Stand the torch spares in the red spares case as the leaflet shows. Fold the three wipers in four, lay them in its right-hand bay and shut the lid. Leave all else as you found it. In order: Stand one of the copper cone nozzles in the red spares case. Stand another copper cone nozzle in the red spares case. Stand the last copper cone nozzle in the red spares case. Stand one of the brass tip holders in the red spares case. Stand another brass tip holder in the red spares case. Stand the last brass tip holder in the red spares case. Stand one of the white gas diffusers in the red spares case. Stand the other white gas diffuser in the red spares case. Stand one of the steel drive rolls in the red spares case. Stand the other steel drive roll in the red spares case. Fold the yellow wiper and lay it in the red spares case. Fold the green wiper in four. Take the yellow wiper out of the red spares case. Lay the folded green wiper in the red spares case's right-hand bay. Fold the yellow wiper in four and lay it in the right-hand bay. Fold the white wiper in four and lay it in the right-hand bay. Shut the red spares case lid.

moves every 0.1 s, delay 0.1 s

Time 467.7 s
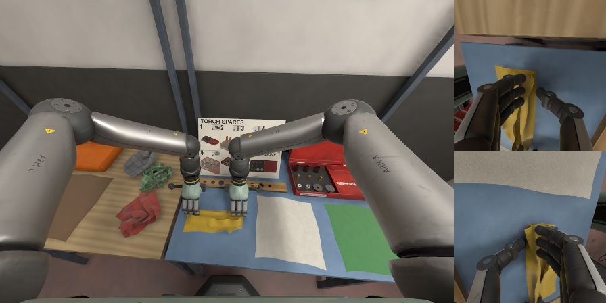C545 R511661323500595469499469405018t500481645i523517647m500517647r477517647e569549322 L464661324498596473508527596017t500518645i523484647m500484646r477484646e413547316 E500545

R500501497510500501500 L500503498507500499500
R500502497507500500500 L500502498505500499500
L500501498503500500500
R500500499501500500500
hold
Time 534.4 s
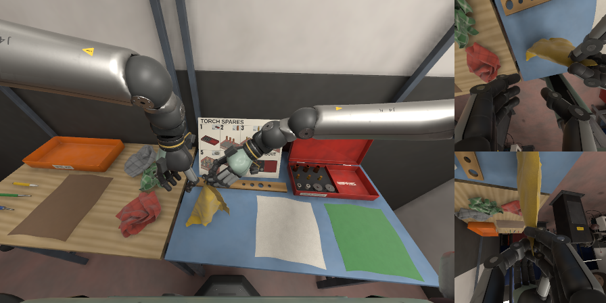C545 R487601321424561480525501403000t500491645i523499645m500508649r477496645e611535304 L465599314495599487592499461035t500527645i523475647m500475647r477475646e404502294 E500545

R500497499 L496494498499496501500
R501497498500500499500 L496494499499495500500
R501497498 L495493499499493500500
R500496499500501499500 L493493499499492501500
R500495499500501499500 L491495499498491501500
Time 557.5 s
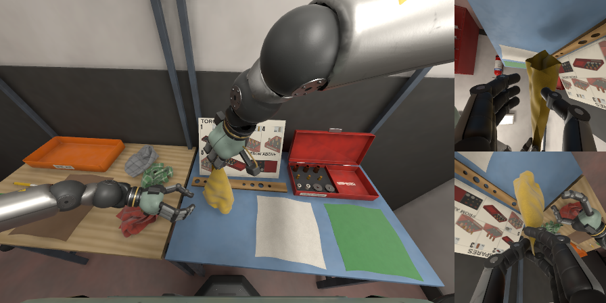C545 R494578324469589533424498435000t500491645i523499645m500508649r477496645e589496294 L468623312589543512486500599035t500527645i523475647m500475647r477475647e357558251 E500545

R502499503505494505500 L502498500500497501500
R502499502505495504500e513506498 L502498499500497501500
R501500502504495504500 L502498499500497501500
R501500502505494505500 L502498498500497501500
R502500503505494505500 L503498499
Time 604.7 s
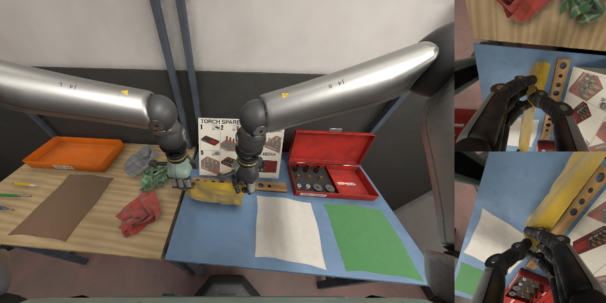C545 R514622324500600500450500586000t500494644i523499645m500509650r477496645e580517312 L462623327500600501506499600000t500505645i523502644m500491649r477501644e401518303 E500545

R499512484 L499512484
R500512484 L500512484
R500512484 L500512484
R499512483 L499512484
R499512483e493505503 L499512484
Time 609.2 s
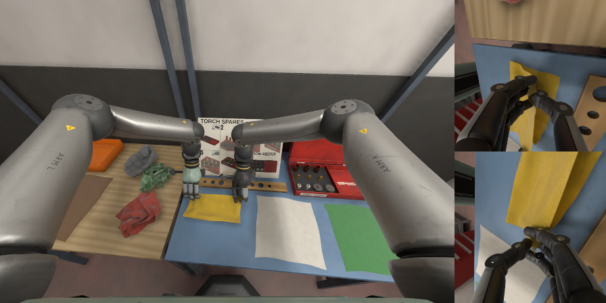C545 R515656333498589455471543586000t500494644i523499645m500509650r477496645e563551322 L463657337498589454506546589000t500505645i523502644m500491649r477501644e429548320 E500545

R502507508498500500500 L501507508498500500500
R501505506498500500500 L501505506498500500500
R501504504 L500503504
R501502503499500500500 L500502502499501500500
L500501500
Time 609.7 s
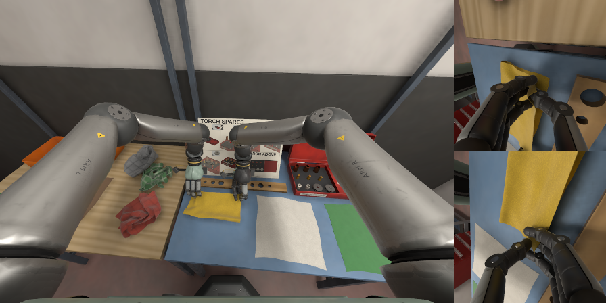C545 R515659337498587451471546584000t500494644i523499645m500509650r477496645e557555322 L463660341497587451506549587000t500505645i523502644m500491649r477501644e436552321 E500545

R500500499
L500499499
hold
hold
R501499501 L500499501501499500500
R501499503501500500500 L500499504502499500500
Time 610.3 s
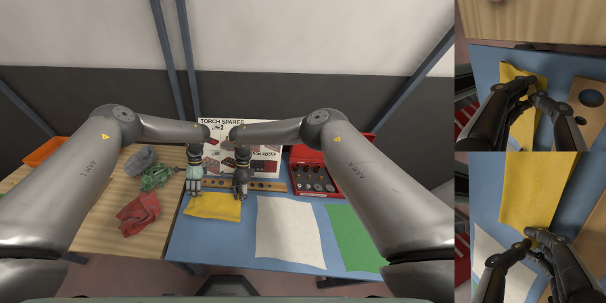C545 R515660338498587451471547584000t500494644i523499645m500509650r477496645e556555322 L463660341497587451506550587000t500505645i523502644m500491649r477501644e437552321 E500545

R501498504502500500500 L500499505502500501500
R501498505503500501500 L500498505503500501500
R501499505503500501500 L500498505
R501499504502500500500 L499498504502500500500
L499499502
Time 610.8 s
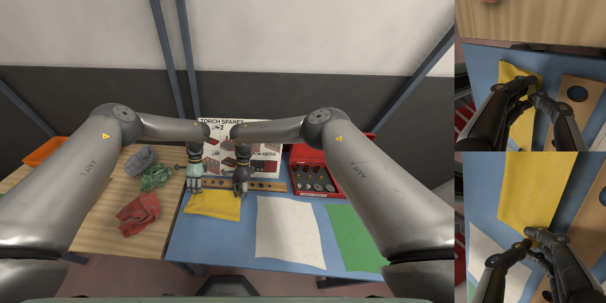C545 R515659342497589454470543585000t500494644i523499645m500509650r477496645e557554322 L463660345497589454505546589000t500505645i523502644m500491649r477501644e437552321 E500545

R501499499 L500499500
hold
hold
hold
R501498499501501500500t500507497m500486494 L499499499501500500500t500489495m500513495
R500498499502501500500t500500499i500506501m500493496r500507501 L499498499502500500500t500497497i500493501m500506496r500494501
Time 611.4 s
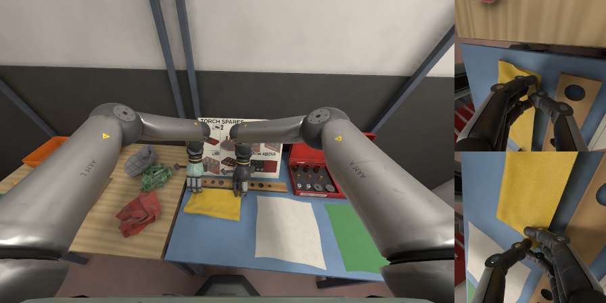C545 R515659342497589455471542586000t500494644i523499645m500509650r477496645e558554322 L463660345497589455505545589000t500505645i523502644m500491649r477501644e437552321 E500545

R500498499503500500500t500490500i500516502m500505497r500517502 L500497500503499500500t500510499i500483502m500494497r500483502
R501497500503500499500t500483501i500517502m500513498r500522502 L500497500503499499500t500518500i500479502m500488498r500480502
R501496501504500499500t500482501i500518501m500514498r500517501 L500497500504500499500t500519500i500482501m500487498r500481501
R500496502505500500500t500488501i500512501r500513501 L500496501505500500500i500489501
R500495502505500500500m500504499 L500495502505500500500t500507500m500495500
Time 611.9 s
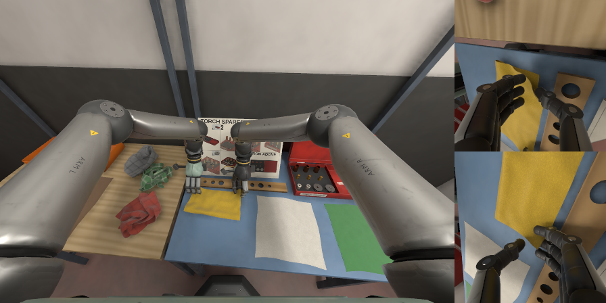C545 R515658343497592461472537589025t500478645i523518646m500521647r477518646e561552322 L463659347498592461505539592024t500521645i523481646m500479646r477480646e432549321 E500545

R501495502505500500500 L501494502505500499500t500502500m500499500r500498500
R500494503506500500500r500502500 L501495502505500499500
R500494503506500499500 L500495502506500500500i500499500
R500494502506500499500 L500493502506500500500
R500493501505500500500 L500492501505500499500
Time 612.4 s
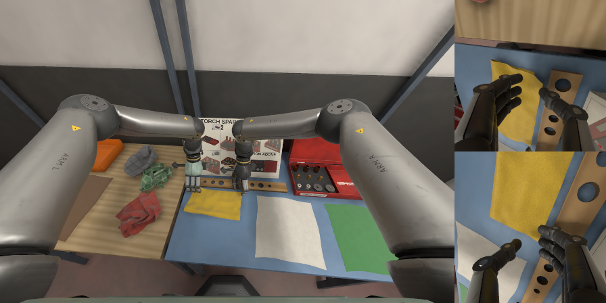C545 R515656345498596471472528592028t500476645i523522647m500522646r477522647e565548322 L463656349498596471505529595028t500524645i523478647m500478646r477478646e426545320 E500545

R501492500505499501500 L500492500505500499500
R500492499505497500500 L500491499505500500500
R500491498505497500500 L500490498505500500500
R499490498505497500500 L500490497505500500500
R500491498504497500500 L500491497504500500500
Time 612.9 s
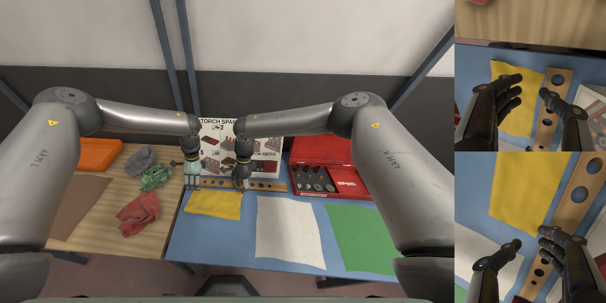C545 R515651346499598480468519593028t500476645i523522647m500522646r477522647e569544321 L463652349499598480505520598028t500524645i523478647m500478646r477478646e420541318 E500545

R500492497504498501500 L500491498504500500500
R500492498504498501500 L500493498503500500500
R500493498503498500500 L500494498503500500500
R500495498e496495500 L500495499
R500497498501499500500 L500496499501500499500
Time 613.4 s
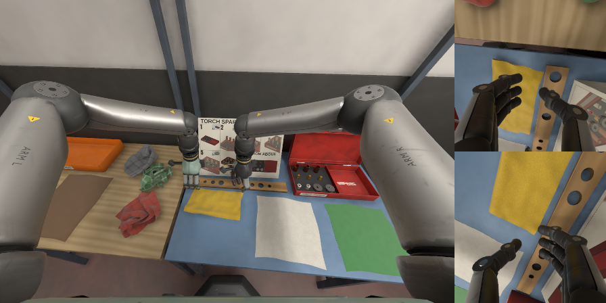C545 R515648345499599486464513593028t500476645i523522647m500522646r477522647e572541321 L463649349499599486505514599028t500524645i523478647m500478646r477478646e416538316 E500545

R500498499
L500499498
hold
hold
R500499498500499500500
R500499497501497500500 L500499498
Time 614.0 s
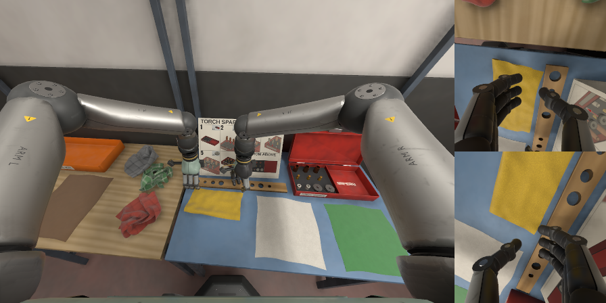C545 R515648345499599486463512592028t500476645i523522647m500522646r477522647e572540321 L463648349500599486506514599028t500524645i523478647m500478646r477478646e416538316 E500545

R500498497501495500500 L500498497501500500500
R500498497501494500500 L500498497
R499498497501493501500 L500499496501501500500
R499499496500492501500 L500499496
R499498496500490501500 L500498496
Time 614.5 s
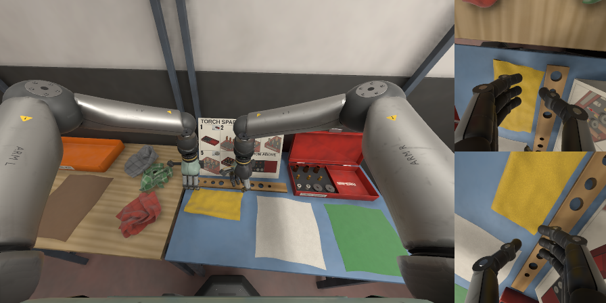C545 R515647344500599488452511587028t500476645i523522647m500522646r477522647e571539321 L463648347500599487506513599028t500524645i523478647m500478646r477478646e415538316 E500545

R499498496501489501500 L500498495501500500500
R499498495502488500500 L500498495
R499498495502487500500 L499497495501501500500
R498497495501486501500e495493499 L499497494
R498497494501485501500e494493499 L500498494501500500500
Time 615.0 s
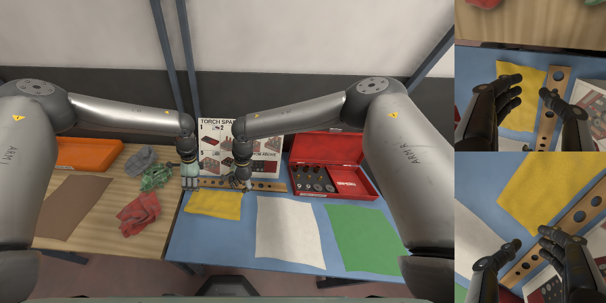C545 R514646342501599490433508573028t500476645i523522647m500522646r477522647e570536320 L462647345500599489507511599028t500524645i523478647m500478646r477478646e413537315 E500545

R499497494501484501500e496494499 L500497494501500500500
R499497494502483501500e497494499 L500497493502501500500
R498497493502483501500e497494499 L500498493
R498497493502483501500e497495499 L500498493
R498497494501483501500e497495499 L499497494501501500500
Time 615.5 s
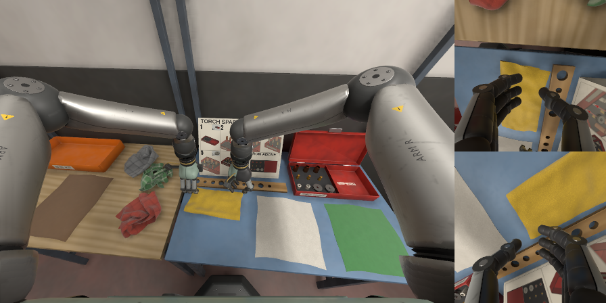C545 R513645340502600494413505549028t500476645i523522647m500522646r477522647e569532319 L462646342500600491508509599028t500524645i523478647m500478646r477478646e410536314 E500545

R498498493501482501500e497495499 L499498493
R498498493502482501500e497495499 L500498493502500500500
R499498493502483501500e498493498 L500498493
R499498493501483502500 L500498493501501501500
R499498493501483501500 L499499493501501501500
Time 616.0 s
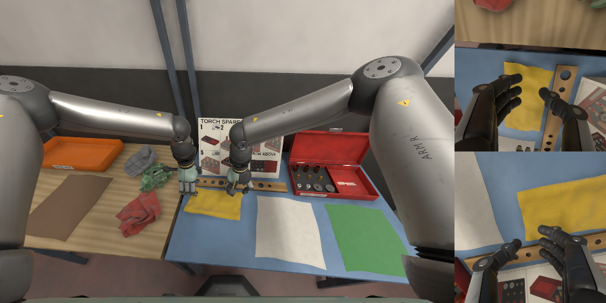C545 R512644336501600497401502517028t500476645i523522647m500522646r477522647e568528318 L462645339499600494509506599028t500524645i523478647m500478646r477478646e408534313 E500545

R499498494502483501500 L500499493501501500500
R498498493502483501500 L500499493
R498498492501483501500 L500498493501500500500
R499499492501483501500 L499498493501500500500
R499499493501483501500e495493498 L500499493501501500500
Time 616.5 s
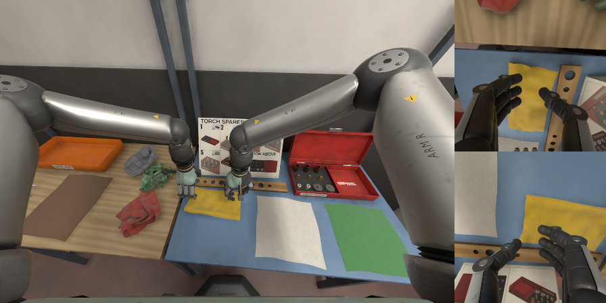C545 R511644333500600500401500484028t500476645i523522647m500522646r477522647e568525317 L462645336499600495510505599028t500524645i523478647m500478646r477478646e406534311 E500545

R499499493500482500500e494495499 L500500494
R499499492500482500500e495497499 L500500493501500500500
R498500491500483500500e495497499 L499500493501500500500
R499500492500483500500e494497499 L500499493
R499500492500483500500 L500500493501501500500
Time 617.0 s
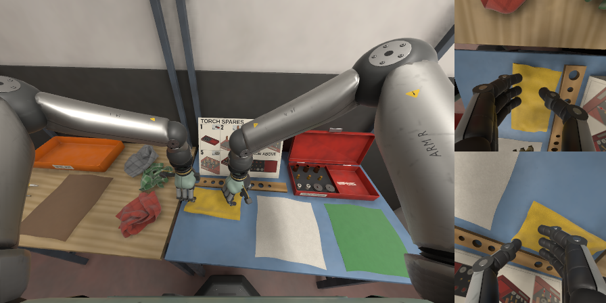C545 R510644329500600501412500453028t500476645i523522647m500522646r477522647e565522317 L461645333499600497511503599028t500524645i523478647m500478646r477478646e405534311 E500545

R499500491500483500500 L500500493
R499501491500482500500 L500500493
R499501491500482500500e499503501 L500500493
R499501491500483500500e503507503 L499501493501500500500
R499501491500483500500e501505502 L499500493501501500500
